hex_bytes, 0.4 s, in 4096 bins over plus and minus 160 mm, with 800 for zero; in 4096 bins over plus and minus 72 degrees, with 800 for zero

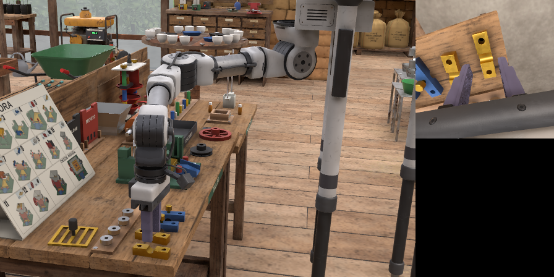R -108 543 1049, 0 100 0, -26 0 -97, 38. Base. Camera 1399, 1 30 95, 100 -2 0

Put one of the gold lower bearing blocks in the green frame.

7FA8029C5800800800A78800800800
